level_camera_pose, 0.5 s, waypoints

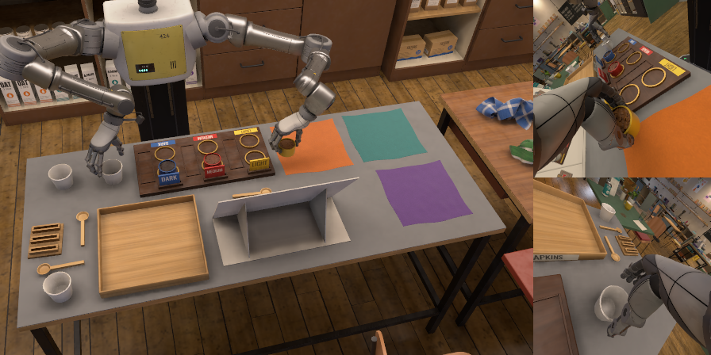R -487 1323 1255, 0 100 0, -58 0 -81, 96, tips 10 -5 134, 25 107 136, 7 107 136, -11 108 131. L 114 1320 1363, 1 100 0, 97 -1 25, 53, tips 13 -14 134, 25 -81 135, 7 -85 135, -11 -80 131. Base. Camera 2231, 3 74 67, 100 -3 0
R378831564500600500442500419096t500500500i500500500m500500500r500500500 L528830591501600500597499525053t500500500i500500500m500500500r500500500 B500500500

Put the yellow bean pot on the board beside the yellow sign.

Ri500499500 L506831592500600500597500525038t501470494i498516496m500510498r500505499
